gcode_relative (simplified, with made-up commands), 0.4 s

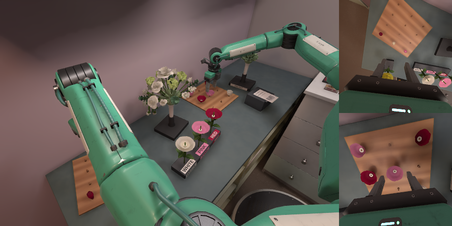R 673 -368 74, 0 0 -100, -20 -98 0, 64. L 708 385 284, 1 -1 -100, -7 -100 1, 53. Base. Camera 349 553 687, 44 -62 -65, -83 -56 -3

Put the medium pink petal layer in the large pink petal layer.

T1 G91 G1 X0.2 Y1.7 Z-0.1
